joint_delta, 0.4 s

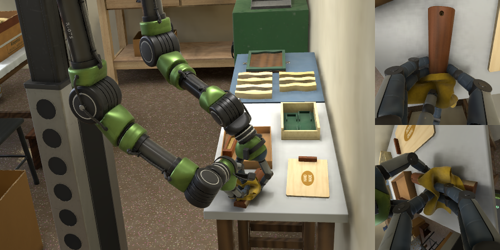R joints 7 -2 62 86 -85 50, 430 -57 37, 23 67 -71, 2 -73 -68, 0, tips 0 -12 145, 12 2 145, -12 3 145. L joints -36 0 77 -24 -44 -141, 443 -7 16, -1 0 -100, 99 -17 -1, 29, tips 0 24 144, 12 -22 146, -12 -21 146. Torso joints 804. Base. Camera 742 -1304 826, -32 85 -42, 95 31 -7

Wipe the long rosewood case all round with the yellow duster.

R584529464458426508500t500529483i500481489m500481488 L499500495499504502485t500472488i500522492m500522491 B500500500
